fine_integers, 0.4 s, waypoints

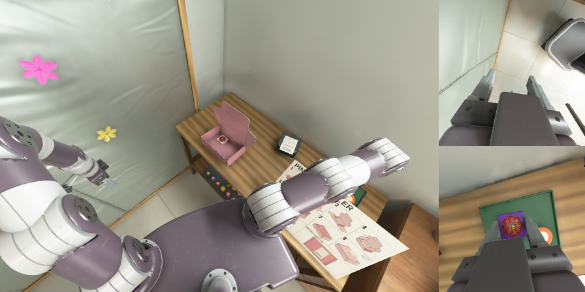R 95 -762 832, 11 -34 -93, -95 -31 0, 55. L 429 331 972, 13 5 -99, -86 -50 -13, 70. Base. Head -20 56. Camera 7 -26 1631, 52 -19 -83, -34 -94 0
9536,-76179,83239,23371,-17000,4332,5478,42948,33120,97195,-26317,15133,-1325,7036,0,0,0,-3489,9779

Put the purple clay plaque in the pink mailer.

19611,-66143,87317,22436,-19438,1280,4497,43002,33064,97197,-26331,15143,-1322,7036,-3,3,2,-3473,9779
